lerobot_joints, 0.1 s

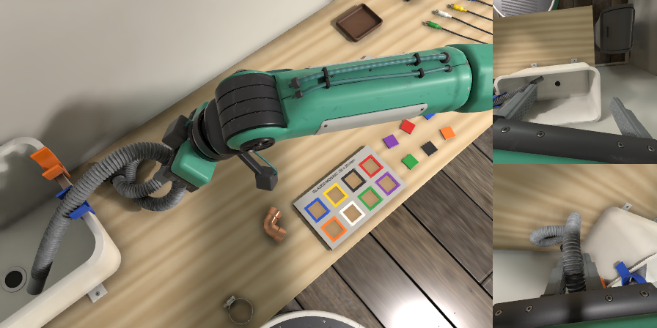R joints 82 17 -87 97 76 -57 33, 581 132 962, 19 54 -82, -78 59 21, 23. L joints 17 114 2 110 119 -100 19, 393 512 1200, 0 0 -100, 0 100 0, 110. Torso joints 615. Camera 351 113 1522, 32 -16 -93, -37 -93 3
{"right_j1.pos": 82.4, "right_j2.pos": 16.6, "right_j3.pos": -86.8, "right_j4.pos": 97.2, "right_j5.pos": 76.1, "right_j6.pos": -57.1, "right_j7.pos": 33.3, "right_grip.pos": 21, "left_j1.pos": 17.1, "left_j2.pos": 114.4, "left_j3.pos": 1.9, "left_j4.pos": 110.2, "left_j5.pos": 119.2, "left_j6.pos": -99.5, "left_j7.pos": 19.4, "left_grip.pos": 100, "t1.pos": 614.9}

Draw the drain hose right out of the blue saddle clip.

{"right_j1.pos": 83.8, "right_j2.pos": 19.3, "right_j3.pos": -87.4, "right_j4.pos": 96.2, "right_j5.pos": 80.8, "right_j6.pos": -62.0, "right_j7.pos": 35.7, "right_grip.pos": 14, "left_j1.pos": 17.1, "left_j2.pos": 114.3, "left_j3.pos": 1.9, "left_j4.pos": 110.2, "left_j5.pos": 119.1, "left_j6.pos": -99.5, "left_j7.pos": 19.4, "left_grip.pos": 100, "t1.pos": 615.4}
